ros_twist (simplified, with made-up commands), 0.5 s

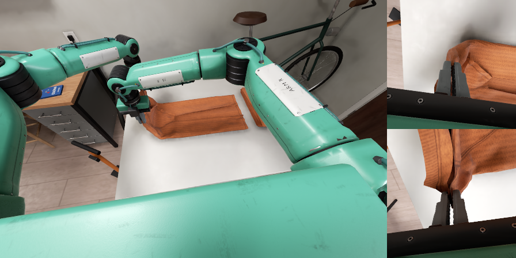R 531 158 158, 0 0 -100, 0 -100 0, 6. L 746 167 160, 0 0 -100, 1 -100 0, 4. Base. Head -9 56. Camera 127 -9 650, 55 -8 -83, -15 -99 0

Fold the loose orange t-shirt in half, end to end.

right_twist: {linear: {x: -0.001, y: -0.112, z: 0.093}, angular: {x: 0.00, y: 0.00, z: 0.00}}
right_gripper: {position: 0.004}
left_twist: {linear: {x: 0.001, y: -0.114, z: 0.095}, angular: {x: 0.00, y: 0.00, z: 0.00}}
left_gripper: {position: 0.000}
cmd_vel: {linear: {x: 0.000, y: 0.000}, angular: {z: 0.000}}
head: {pan: 0.00, tilt: 0.00}
